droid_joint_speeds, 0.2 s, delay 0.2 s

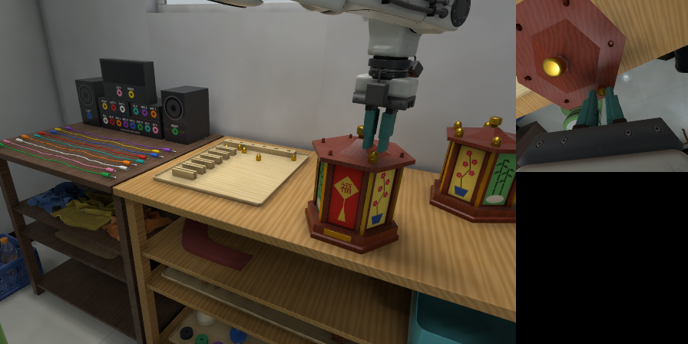R joints 120 78 -95 89 -102 85 -16, 482 -469 234, 0 0 -100, -23 -97 0, 18. Torso joints 536. Base. Camera -140 -537 415, 82 42 -39, 46 -89 3

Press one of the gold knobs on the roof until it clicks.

[0.00, -0.06, -0.06, -0.04, -0.06, -0.07, -0.02, 1.00, 0.000, 0.000, 0.000, 0.00]
